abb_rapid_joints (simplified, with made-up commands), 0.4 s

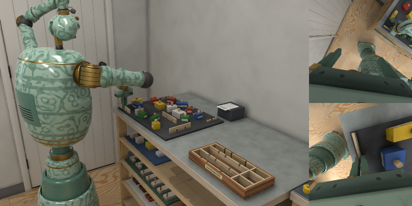R joints 83 18 -92 93 108 -102 36, 459 -42 40, 0 -1 -100, 95 -31 0, 5. L joints 168 51 -106 110 -93 141 -172, 287 240 485, 10 0 -100, 0 -100 0, 110. Torso joints 336. Base. Camera -724 -1267 680, 73 60 -34, 63 -77 -1
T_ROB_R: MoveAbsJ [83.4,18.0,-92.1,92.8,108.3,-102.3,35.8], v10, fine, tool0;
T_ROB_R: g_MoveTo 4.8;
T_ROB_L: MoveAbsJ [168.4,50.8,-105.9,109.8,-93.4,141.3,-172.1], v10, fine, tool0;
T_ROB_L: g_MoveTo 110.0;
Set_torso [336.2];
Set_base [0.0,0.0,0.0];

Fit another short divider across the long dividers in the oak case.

T_ROB_R: MoveAbsJ [88.2,18.5,-91.5,94.9,114.2,-105.1,38.2], v100, fine, tool0;
T_ROB_R: g_MoveTo 0.0;
Set_base [0.1,0.2,0.0];
